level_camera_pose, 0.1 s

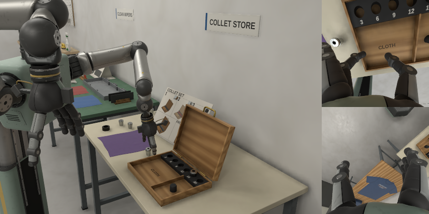R -242 302 604, 0 100 0, 28 0 96, 126, tips 0 -75 145, 23 74 147, 0 74 147, -23 74 147. L -44 675 1278, 14 99 3, 25 0 -97, 45, tips 0 32 145, 23 -101 131, 0 -30 146, -23 -96 135. Base. Camera 788, 0 34 94, 100 1 0
R439576401500600500528500596126t500500500i500500500m500500500r500500500 L489669570514599503525500403045t500500500i500500500m500500500r500500500 B500500500

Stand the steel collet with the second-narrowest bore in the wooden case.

L488669572514599503525500403045i500498498r500496496
